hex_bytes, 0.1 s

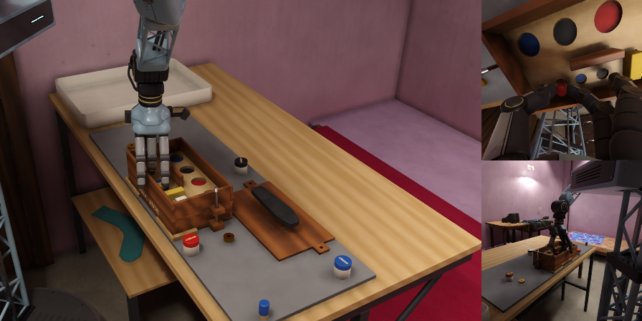R -230 775 1309, -6 100 4, 20 5 -98, 17, tips 0 -22 175, 30 94 177, 0 18 177, -30 95 176. Camera 891, 1 51 86, 100 -2 0

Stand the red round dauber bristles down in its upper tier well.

800800800800800800FC98007CB810800800800800842819800800800
